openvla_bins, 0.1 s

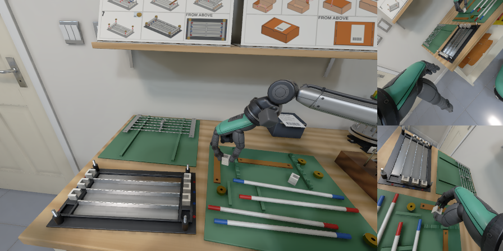R 107 89 455, 2 90 44, -88 -19 43, 16, tips 15 30 124, 23 61 126, 6 62 125, -10 41 58, -21 40 53. L -408 128 126, -3 87 49, -41 43 -80, 96, tips 15 12 123, 21 -106 124, 4 -106 125, -13 -107 122, -28 -104 102. Base. Head -6 14. Camera 1196, 3 -87 -49

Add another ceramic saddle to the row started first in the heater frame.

116 135 115 126 120 122 3 128 128 128 128 128 128 128 128 128 128 128 128 128 128 128 128 128 128 128 128 128 255 128 128 128 128 128 128 128 128 128 128 128 128 128 128 128 128 128 128 128 128
